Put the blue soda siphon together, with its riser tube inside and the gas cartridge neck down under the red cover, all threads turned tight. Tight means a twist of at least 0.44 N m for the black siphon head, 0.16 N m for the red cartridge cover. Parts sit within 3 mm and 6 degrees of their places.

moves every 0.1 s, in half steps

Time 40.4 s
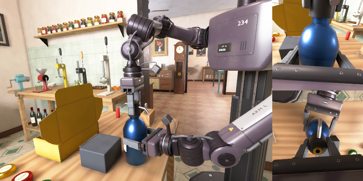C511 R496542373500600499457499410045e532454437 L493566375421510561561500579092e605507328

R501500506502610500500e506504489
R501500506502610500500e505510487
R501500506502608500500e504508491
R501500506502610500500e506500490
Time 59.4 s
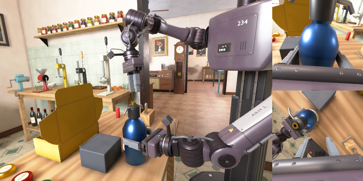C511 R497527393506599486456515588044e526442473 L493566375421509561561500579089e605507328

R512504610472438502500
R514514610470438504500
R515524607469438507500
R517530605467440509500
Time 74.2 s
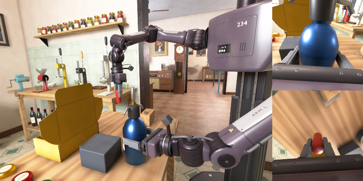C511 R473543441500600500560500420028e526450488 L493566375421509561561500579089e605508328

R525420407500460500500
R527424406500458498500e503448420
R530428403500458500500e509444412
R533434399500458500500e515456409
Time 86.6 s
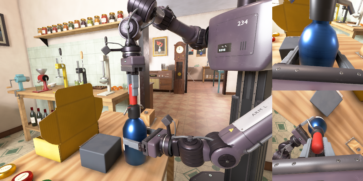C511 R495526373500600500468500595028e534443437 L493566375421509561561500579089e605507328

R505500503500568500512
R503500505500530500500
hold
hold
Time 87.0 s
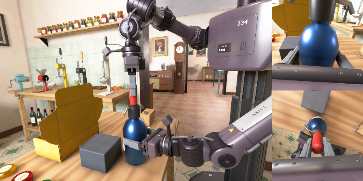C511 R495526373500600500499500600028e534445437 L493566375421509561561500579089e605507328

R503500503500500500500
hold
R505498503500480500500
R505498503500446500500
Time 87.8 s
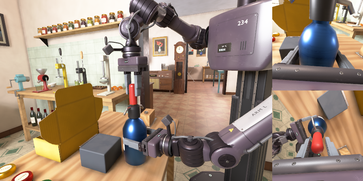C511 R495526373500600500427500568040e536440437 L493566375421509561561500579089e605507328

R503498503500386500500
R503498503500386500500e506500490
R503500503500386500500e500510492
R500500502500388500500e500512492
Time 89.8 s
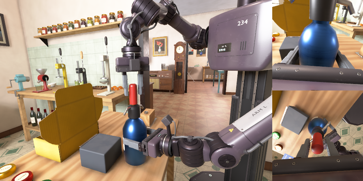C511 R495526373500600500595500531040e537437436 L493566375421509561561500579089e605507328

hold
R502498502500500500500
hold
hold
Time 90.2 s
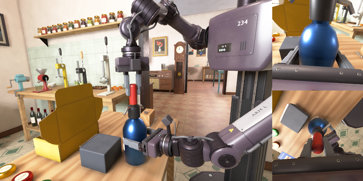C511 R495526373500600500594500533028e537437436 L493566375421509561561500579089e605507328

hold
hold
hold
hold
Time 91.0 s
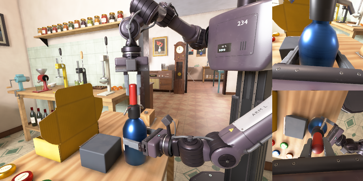C511 R495526373500600500599500486027e536441436 L493566375421509561561500579089e605507328

R503500503498612500500e493522495
R501500504498614500500e500506492
R503500503500614500500e504504491
R503500503500614502500e502506491
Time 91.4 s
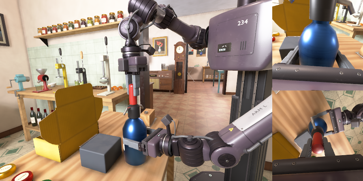C511 R495526373501600500553500415027e535442437 L493566375421509561561500579089e605507328

R503500503500614502500e502506491
R501500504500614500500e502508491
R501500504500614500500e502510491
R501500504500616502500e504506489
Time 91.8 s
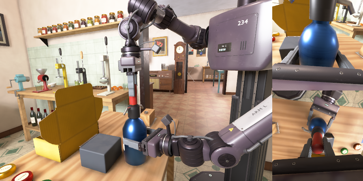C511 R495526373501600500479500402027e535443437 L493566375421509561561500579089e605507328

R503500503500614502500e504504491
R503500503500614500500e504504491
R501500506500614500500e503504487
R503500505500614500500e501508487
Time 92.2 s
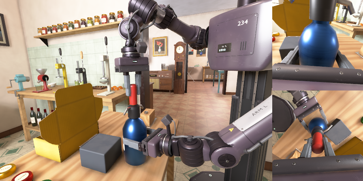C511 R495526373500600500407500464027e535442437 L493566375421509561561500579089e605507328

R503500505500614500500e500510492
R503500505502614500500e504510489
R503500505502616500500e505506487
R503500503500616500500e504506489
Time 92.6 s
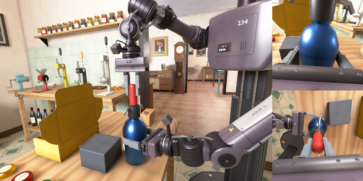C511 R495526373500600500408500539027e535442437 L493566375421509561561500579089e605507328

R503500505500614500500e502510489
R503500505500612500500
R503500505500602500500e501512487
R503500505500584500512
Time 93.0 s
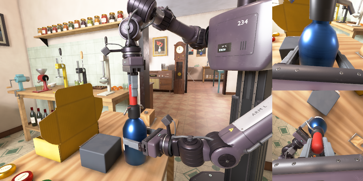C511 R495526373500600500479500598027e534444437 L493566375421509561561500579089e605507328

R503500503500550500500
hold
hold
R505498503500494500500
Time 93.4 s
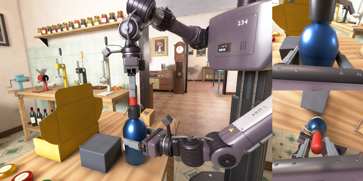C511 R495527373500600500501500600039e534445437 L493566375421509561561500579089e605507328

R505498503500464500500
R503498503500428500500
R503498503500404500500
R503498503500392500500e514478489
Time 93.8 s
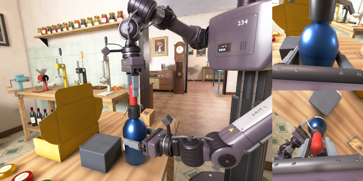C511 R495526373500600500454500589039e535443437 L493566375421509561561500579089e605507328

R503498503500388500500
R503498503500388500500
R503500503500388500500e506500490
R503498503500386500500e501510494
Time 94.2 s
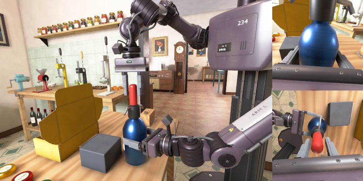C511 R495526373500600500403500523039e537438436 L493566375421509561561500579089e605507328

R503500503500386500500
R502498502500386500500e504506491
R505498503500386500500e501510494
R503500503500388500500e501508494
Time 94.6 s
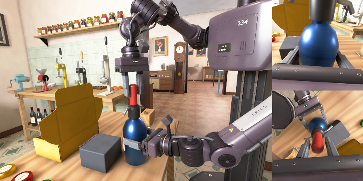C511 R495526373500600500421500439039e537438436 L493566375421509561561500579089e605507328

R501500504500388500500e502508491
R503498503500386500500e502508491
R505498503500386500500e503506493
R503498503500386500500e501508494
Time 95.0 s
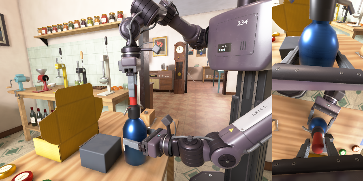C511 R495526373500600500496500400039e537438436 L493566375421509561561500579089e605507328

R501500504500386500500e502508491
R503500503500386500500e503506493
R505498503500386500500e501508494
R503498503500388500500e501506494
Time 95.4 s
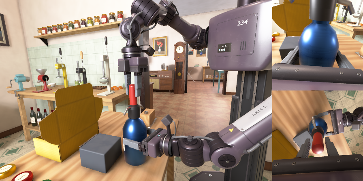C511 R495526373500600500574500433039e537438436 L493566375421509561561500579089e605507328

R501500504500388500500e502506491
R503498503500388500500e502508491
R503498503500398500500e500510492
R503498503500416500460
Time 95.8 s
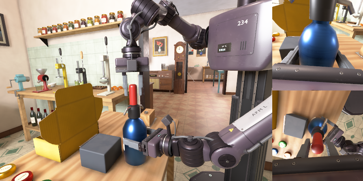C511 R495526373500600500600500510039e537438437 L493566375421509561561500579089e605507328

R503498503500450500500
R503498503
hold
hold
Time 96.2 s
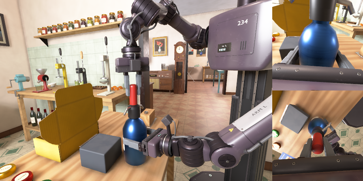C511 R495526373500600500595500532028e537437436 L493566375421509561561500579089e605507328

hold
R503500503500506500500
R502500502498534500500
R502500502498568500500
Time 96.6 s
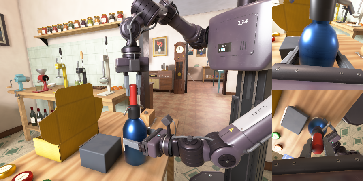C511 R495526373500600500598500520028e537438436 L493566375421509561561500579089e605507328

R502500502498592500500
R502500502498604500500
R502500502498608500500
R500500502498608500500e498516492
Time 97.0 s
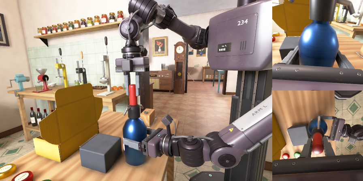C511 R496526373500600500590500456028e535443437 L493566375421509561561500579089e605507328

R501500504500608500500e504504491
R500500502500608502500e504504491
R501500504500610502500e503506493
R501500504500610502500e503506493
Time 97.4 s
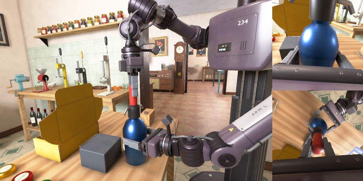C511 R496526373501600500517500402028e535443437 L493566375421509561561500579089e605507328

R501500504500610502500e504504491
R501500504500610502500e504504491
R501500504500608502500e503506493
R499500506500608502500e502508489
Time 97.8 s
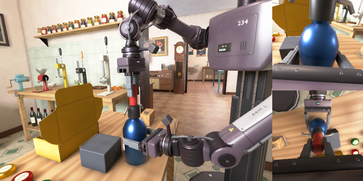C511 R496526373500600500438500421028e535443437 L493566375421509561561500579089e605507328

R501500506500610502500e502508489
R501500506500610500500e503506487
R501500506502608500500e506504490
R501500506502608500500e506504489
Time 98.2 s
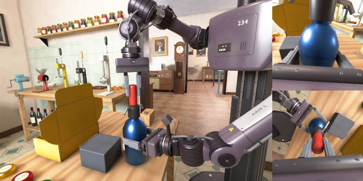C511 R495526373500600499401500483028e535443437 L493566375421509561561500579089e605507328

R503500505502610500500e504508489
R503500505502608500500e504508491
R503500505502598500500e504510491
R503500505502586500500e506508489
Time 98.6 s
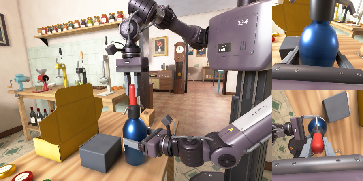C511 R495527373500600500425500566028e534443437 L493566375422509562562500578089e605507328

R503500505500572500500
R501500504500558500500
R501500504500544500500
R501500504500534502500
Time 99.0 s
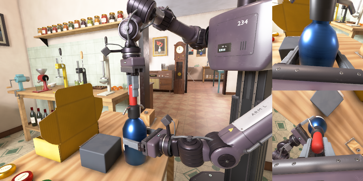C511 R495527373500600500461500592028e534445437 L493566375422509562562500578089e605507328

R503500503500520502500
hold
hold
R503500503500502500532 L502498502500498500520
hold
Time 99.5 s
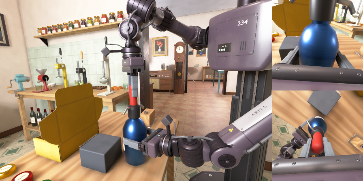C511 R495527373500600500468500595028e534445437 L493566375422509562562500578089e605507328

hold
hold
hold
hold
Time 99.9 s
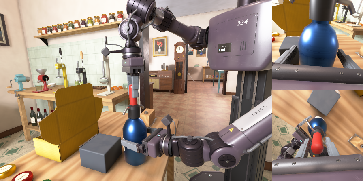C511 R495527373500600500469500595049e534445437 L493566375422509561562500579109e605507328

R503498503
hold
R503494503 L504496499
R505472503e512480489 L520496487
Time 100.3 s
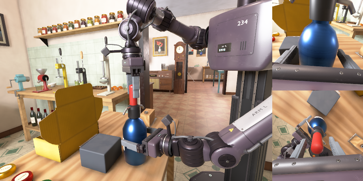C511 R495526373500600500469500595060e534445437 L493566375421509561561500579109e605507328

R505448503e520462487 L539494473
R513424512e521448502 L555490461
R524416524e516444519 L562486454
R541434546e504444554 L563474453
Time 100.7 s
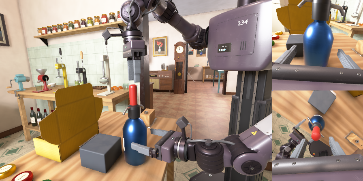C511 R497514375500600500469500595060e537433440 L502565368421509561561500579109e613503318

R553458564e495450579 L558466459
R548476561e495468569 L544464468
R534486544 L533472481
R517494523 L516484490
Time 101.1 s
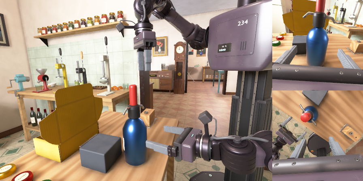C511 R507505386499600500469500595060e536424456 L514558359421509561561500579109e622495309

R506498507
L500500500
hold
R503498503
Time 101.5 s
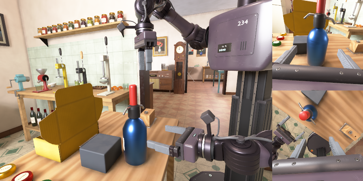C511 R508505388500600500469500595060e536424457 L515558358421509561561500579109e622495308

hold
L503498503
R500498502
hold
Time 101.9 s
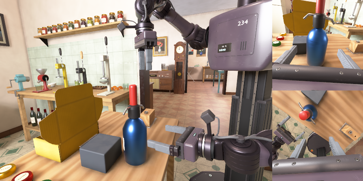C511 R508505388500600500469500595060e536424457 L515557358421509561561500579109e622495308

R501498504
hold
L503498503
hold
hold
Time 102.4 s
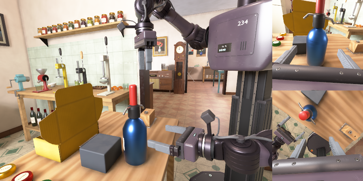C511 R508504388500600500469500595060e536424457 L515557359421509561561500579109e622495308

hold
hold
hold
hold
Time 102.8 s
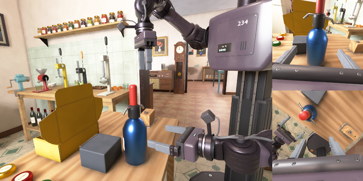C511 R507504388500600500469500595060e536424457 L515558359421509561561500579109e622495308

hold
hold
hold
hold
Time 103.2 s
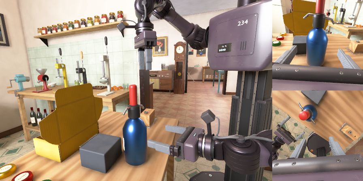C511 R508504388500600500469500595060e536424457 L515558359421509561561500579109e622495308

done
